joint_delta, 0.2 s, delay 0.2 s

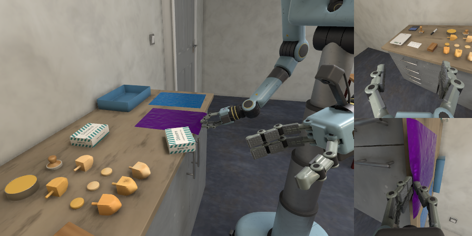R joints -20 -4 70 -102 -42 32, 308 -356 897, 65 -64 -41, 29 -28 91, 3. L joints 1 9 99 29 -32 146, 584 247 1153, 92 -20 -34, -29 -93 -21, 104. Torso joints 745. Camera 835 435 1368, -40 -81 -42, -89 45 -3

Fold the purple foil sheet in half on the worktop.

R505499485446476546497
